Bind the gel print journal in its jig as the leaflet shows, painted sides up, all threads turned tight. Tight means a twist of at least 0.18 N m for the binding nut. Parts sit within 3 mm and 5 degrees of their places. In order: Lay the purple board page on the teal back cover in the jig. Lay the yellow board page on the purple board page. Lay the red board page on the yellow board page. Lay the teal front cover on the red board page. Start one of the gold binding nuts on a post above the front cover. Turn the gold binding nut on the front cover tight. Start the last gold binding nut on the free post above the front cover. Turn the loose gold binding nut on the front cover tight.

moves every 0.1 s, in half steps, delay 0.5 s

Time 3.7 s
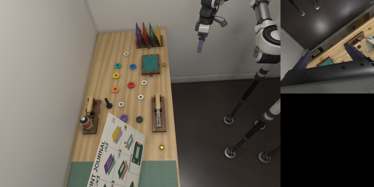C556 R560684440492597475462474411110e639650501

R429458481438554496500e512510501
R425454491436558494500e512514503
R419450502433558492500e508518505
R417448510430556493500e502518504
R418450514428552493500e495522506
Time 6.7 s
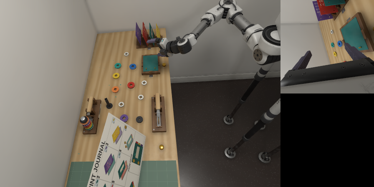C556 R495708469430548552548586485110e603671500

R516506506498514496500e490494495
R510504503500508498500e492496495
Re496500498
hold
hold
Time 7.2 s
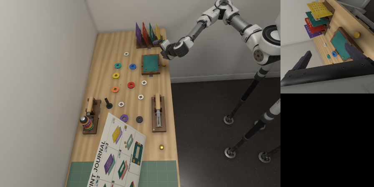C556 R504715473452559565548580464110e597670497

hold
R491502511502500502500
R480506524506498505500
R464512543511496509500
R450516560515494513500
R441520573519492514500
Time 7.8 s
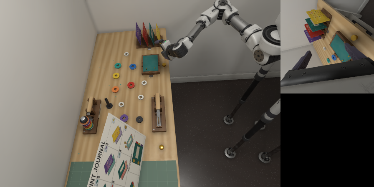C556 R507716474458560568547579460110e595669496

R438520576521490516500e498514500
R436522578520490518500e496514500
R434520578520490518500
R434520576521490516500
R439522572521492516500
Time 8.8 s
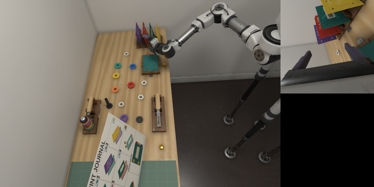C556 R482724503441530575532594487110e594676496

Re500502500
hold
hold
R495504506
R493506511502500500500
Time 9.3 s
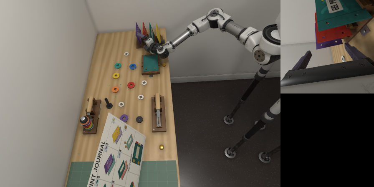C556 R473729514437518575524597498110e590682494

R488510517
R486510521
R484508521
R486506517
R489504513
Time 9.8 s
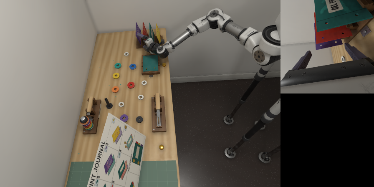C556 R472730515436518575524597497110e590683494

R493502509
hold
R498500500
R500500500500500502484
hold
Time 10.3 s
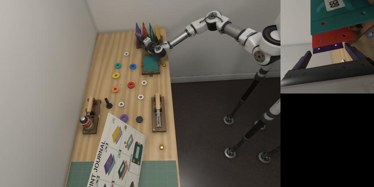C556 R469732520436517575524597498110e587685492

hold
hold
hold
hold
hold
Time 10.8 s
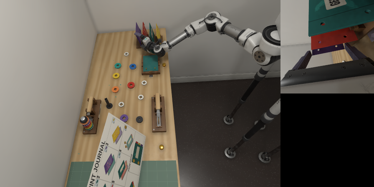C556 R468732521436517575524597498110e587686492

hold
R498496500500498498500
R496492496
R496484483
R495476469
R493470445e485480492
R491466423e479478488
R493470405e470480481
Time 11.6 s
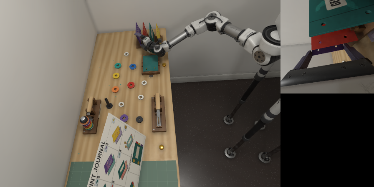C556 R468732521436517575524597498104e587686492

R494474395
R496480391502500498500
R500486396501500494500
R510496415500502484500e470486477
R520504436501502472500
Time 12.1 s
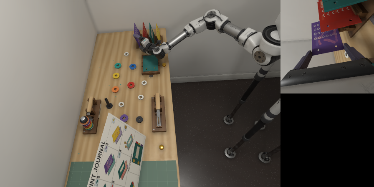C556 R466725507436518575525597498104e585681491

R532512457500500460500
R541520470499500452500
R546522478499500448500
R546524476499500448500e493472491
R546522476499500448500
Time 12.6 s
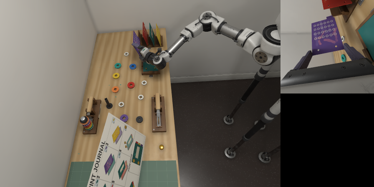C556 R467721481438523575533594499104e576679485

R546520478499502448500
R542522480499502448500
R534526479499500450500
R520532482499500452500
R508536483499500452500e463508462
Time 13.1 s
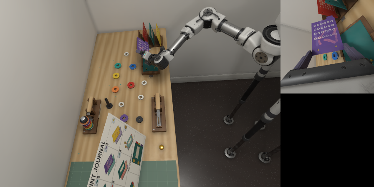C556 R478727473453548574571571499104e575672483

R502536484498500454500e458514456
R499532486500500460500e464516458
R499526488499500470500e471514465
R501516492500500480500
R500506496
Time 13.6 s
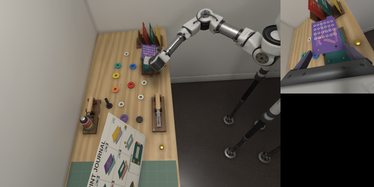C556 R487734468480565574595531499104e570670478

R500502500500500498500
hold
hold
hold
hold
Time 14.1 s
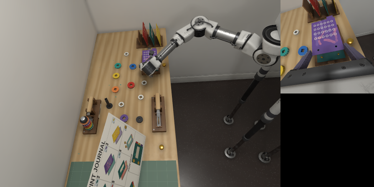C556 R487741465499568573600502499104e561674468

R500500498
R500502496
R501502492502500500500
R501504492
R501504490
R501504490
R501504490502502502500
R501504490
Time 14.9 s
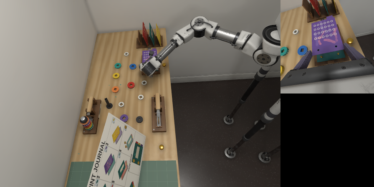C556 R487741464500568573600502499104e561674468

R501504490
R501504492
R501506492
R501506494
R500508496
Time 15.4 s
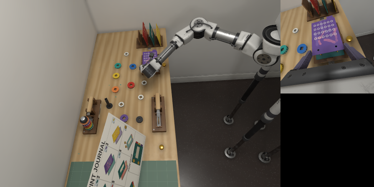C556 R487742462500567574600502498104e560675466

R500510498
R500510500
R500510502
R500510500
R500510500
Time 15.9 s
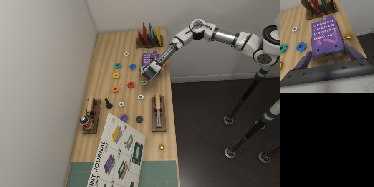C556 R488743460500567574600503498104e559676465

hold
hold
R500500500
hold
hold
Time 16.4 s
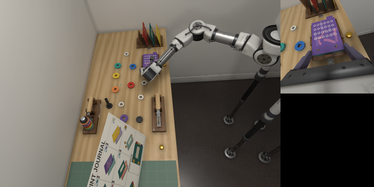C556 R488746460500567574600503498104e559678465

R500500500500500500510
hold
hold
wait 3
R500496500
R500488498
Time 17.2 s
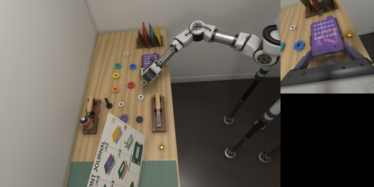C556 R488747460500567574600503498110e559678465

R502476498502500504500
R504466504501500508500e511468513
R508462521500500518500e520446524
R516464542499500532500e542444548
R523470558500500542500e562460568
R526474569501500548500e575470576
R525476571501498550500
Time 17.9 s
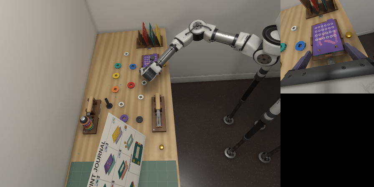C556 R488744459499567575600504498110e559677465

R527476573499498552500
R529480573499500552500e590504567
R531486575501500552500e591518561
R535496576501500552500
R539506576501500552500
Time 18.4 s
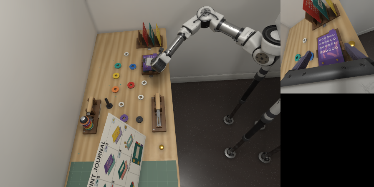C556 R491736469482564575596529498110e571665479

R541512576501500550500
R541514576501498550500
R535514572500498546500
R526516561500500538500e559540516
R514516546501500526500
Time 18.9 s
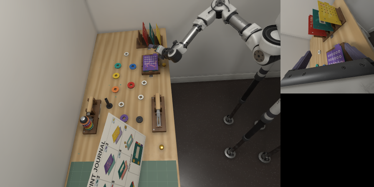C556 R499730489454548575570571498110e595667496

R503516526501500512500
R499510514500500504500
hold
hold
hold
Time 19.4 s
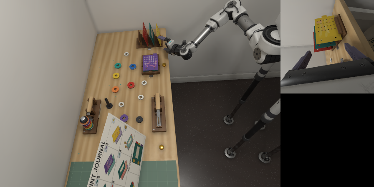C556 R510734510437521575530595498110e617678504

R495500506
R491502511
R486504517
R484504521
R484504521502500500500
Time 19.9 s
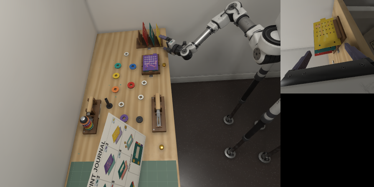C556 R510736514436517575524597498110e619681504

R486504517
R489502513
R493500509
R496502504
hold
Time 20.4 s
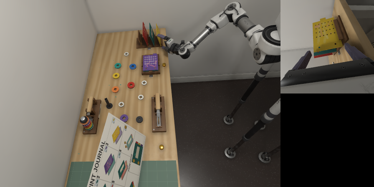C556 R507737518436517575524597498110e618682504

R500500500
R500500500500500500484
hold
R500500500
hold
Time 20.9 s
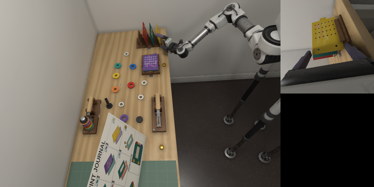C556 R505738521436517575524597499110e617683504

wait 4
R500496500498500500500
R498492496
R497482486
R495474469e486482501
R493468445
R493468423
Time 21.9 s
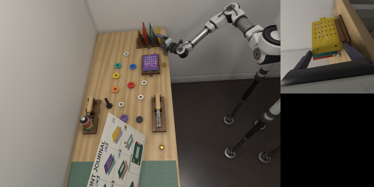C556 R505738521436517575524597499104e617683504

R493472405e461500490
R492472395e447500485
R492478393500502498500e441504482
R490484397501500494500e438508478
R486492414500500484500e440502476
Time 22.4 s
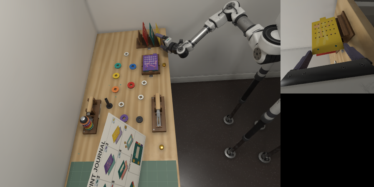C556 R504733516436517575524597498104e615679503

R480498436501500472500e444490477
R474506455500500460500
R471512471499500452500
R468512477499500448500
R470512479499498448500
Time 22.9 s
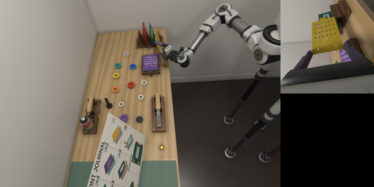C556 R502726487436519575526596498104e601680499

R472512479499498448500e449476465
R472512479499500450500e448478461
R476514478499500450500
R480520478499500450500
R488526481499500452500
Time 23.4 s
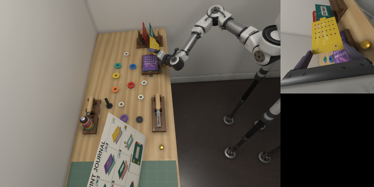C556 R495728475448541575560580498104e587676492

R494532483499500452500
R498534484500500456500
R499532486500500460500
R499526488499500470500
R501516492500500480500
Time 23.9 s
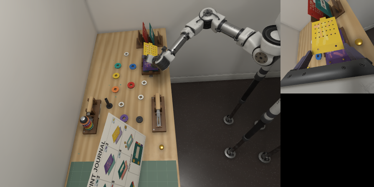C556 R489732469472562574590543498104e573673481

R500506496
R500502500500500498500
Re498494498
hold
hold
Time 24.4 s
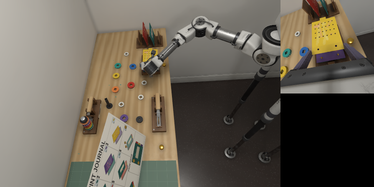C556 R488741465497568573600506498104e563677470

hold
R500498498
R499498494
R499498492
R499498490502498498500e493486489
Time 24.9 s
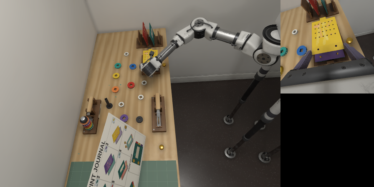C556 R488741465500568573600502498104e561677469

R501498490e491478487
R501498490e493482489
R499498490e495490491
R499498490
R501500490502500500500
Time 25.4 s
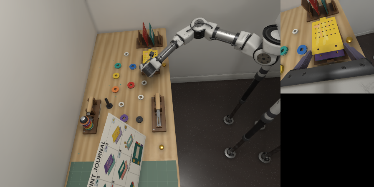C556 R488741463500568573600502498104e561677468

R501500490
R501504492
R498508496
R500510498
R500510500
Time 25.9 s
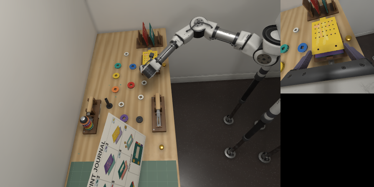C556 R488741460500568574600502499104e559673466

R500510500
R498510500
R500510500
R500508500
hold
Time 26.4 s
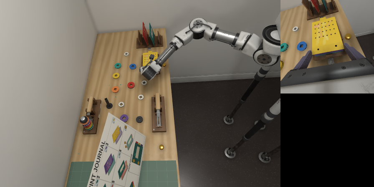C556 R488742459500567574600502499104e559674465

hold
hold
R500502500500500502510
hold
R500500500500500500500
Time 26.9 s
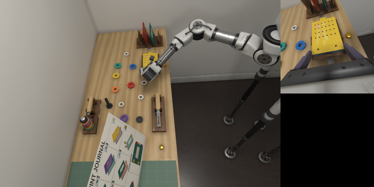C556 R488745459500567574600502499104e558676464

hold
hold
hold
R500496500
R500488498
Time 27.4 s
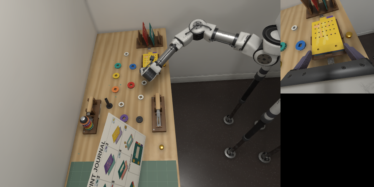C556 R488745459499567574600502499104e558676465

R500476500500500502500
R499464506499500508500
R498458520500500518500
R498460542501500532500
R496464560500500542500e551472559
R495468570499500548500e558472562
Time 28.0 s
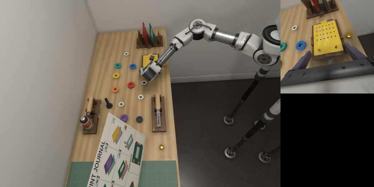C556 R488744459499567574600502499110e558675465

R495468572501500552500
R497468574501500552500
R497472576499500552500
R499480576499500552500
R499492576501500552500e562518544
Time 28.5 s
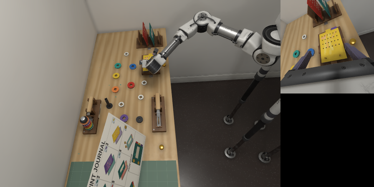C556 R487735465488566574598520499110e566669474

R501504578501500554500e560528540
R502512581501500552500e557542536
R504514579501500552500e555552531
R503516573501500548500e544552524
R500518562500500538500
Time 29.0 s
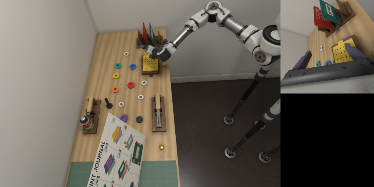C556 R486726487457551574575567498110e584667490

R496516546500500524500
R493512527501500512500
R495508514501500506500
hold
hold
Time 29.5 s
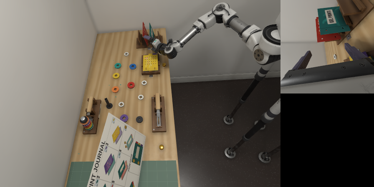C556 R486728508439525575535593498110e598678498

hold
hold
R497504506
R493508511500498498500
R488510517
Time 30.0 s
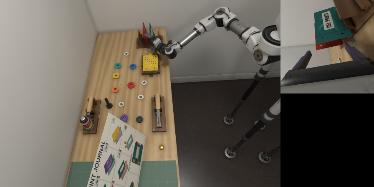C556 R485731515436517575523597498110e601684499

R484510521
R484508519
R486506517
R489504513
R493502509
R496502504
